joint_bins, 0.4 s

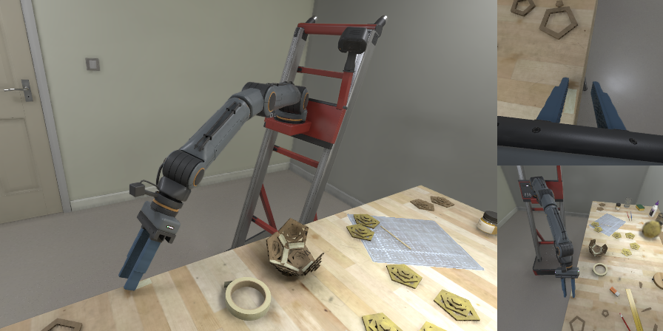R joints -21 78 33 -14 36 41, 946 308 16, 57 6 -82, -15 -97 -17, 41. Torso joints 724. Camera 1119 818 521, -66 -64 -39, -72 69 8

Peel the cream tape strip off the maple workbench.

143 136 114 226 137 61 65 128
